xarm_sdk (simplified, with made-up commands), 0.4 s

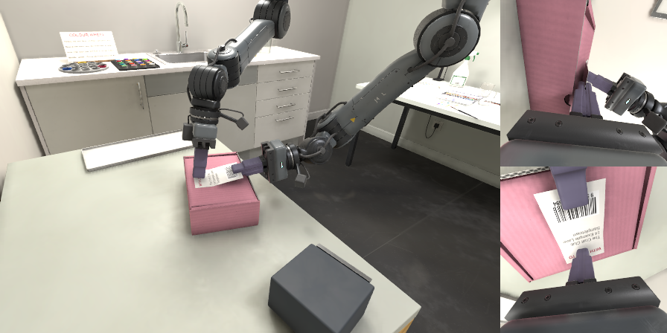R 448 -38 86, 23 13 -96, 34 92 21, 0. L 363 0 84, 92 -34 -17, 16 -6 99, 0. Base. Camera 682 485 441, -51 -69 -51, -82 58 4
right.set_servo_cartesian([447.8, -37.9, 86.0, 167.9, 9.8, 157.4])
right.set_gripper_position(0)
left.set_servo_cartesian([362.7, -0.1, 84.0, 99.6, 0.0, 69.6])
left.set_gripper_position(2)
base.move(0.0, 0.0, 0.0)

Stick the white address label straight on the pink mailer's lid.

right.set_servo_cartesian([447.7, -37.9, 81.6, 167.8, 9.8, 157.4])
right.set_gripper_position(5)
left.set_servo_cartesian([361.8, -0.4, 87.4, 99.6, 0.1, 69.5])
left.set_gripper_position(138)
base.move(0.0, 0.1, 0.0)
